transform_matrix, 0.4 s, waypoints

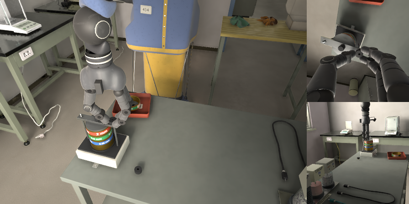R 899 42 168, 0 0 -100, -21 98 0, 11, tips 0 -17 176, 15 18 178, -15 16 178. Base. Camera 1289 267 580, -75 -19 -63, -24 97 -1
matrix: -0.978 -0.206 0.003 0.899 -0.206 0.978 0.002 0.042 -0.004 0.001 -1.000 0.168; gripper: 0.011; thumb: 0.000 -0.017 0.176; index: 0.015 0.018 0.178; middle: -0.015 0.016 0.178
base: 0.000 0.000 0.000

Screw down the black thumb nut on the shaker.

matrix: -0.854 0.520 0.002 0.897 0.520 0.854 0.003 0.044 0.000 0.003 -1.000 0.168; gripper: 0.000; thumb: 0.000 -0.004 0.171; index: 0.015 0.008 0.174; middle: -0.015 0.006 0.174
